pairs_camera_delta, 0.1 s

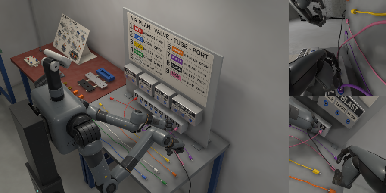R 163 309 1782, -1 76 65, 83 -35 43, 9, tips 17 29 108, 26 64 109, 6 44 75, -13 40 67. L 149 177 1986, 63 7 77, -73 -27 63, 5, tips 17 -31 107, 25 -62 108, 6 -44 74, -13 -40 66. Base. Camera 1485, 0 -77 -63

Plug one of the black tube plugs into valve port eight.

R: position x=+0 y=+0 z=+0 grip=-1 thumb thumb_x=+0 thumb_y=+0 thumb_z=+0 index index_x=+0 index_y=+0 index_z=+0 middle middle_x=+0 middle_y=+0 middle_z=+0 ring ring_x=+0 ring_y=+0 ring_z=+0 | L: position x=-10 y=-4 z=-17 rotation rx=-2.5 ry=-2.4 rz=+1.3 grip=+6 thumb thumb_x=-1 thumb_y=+5 thumb_z=+1 index index_x=+0 index_y=-5 index_z=+2 middle middle_x=+0 middle_y=+0 middle_z=+0 ring ring_x=+0 ring_y=+0 ring_z=+0
